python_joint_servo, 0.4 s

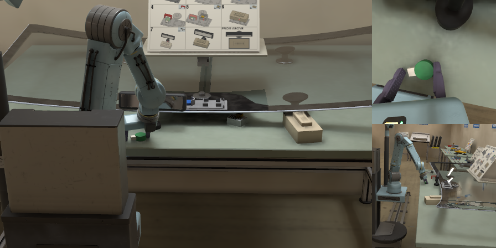R joints 64 7 39 140 40 24 86, 401 -105 866, 43 15 -89, 36 -93 1, 61. Torso joints 373. Base. Camera -1383 -354 1632, 92 6 -38, 6 -100 -1
arm.servo_j([1.111, 0.126, 0.678, 2.450, 0.690, 0.410, 1.501])
arm.gripper.move(0.061)
torso.move(0.373)
base.move(0.000, 0.000, 0.000)

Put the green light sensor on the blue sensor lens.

arm.servo_j([1.113, 0.125, 0.680, 2.452, 0.696, 0.408, 1.496])
arm.gripper.move(0.040)
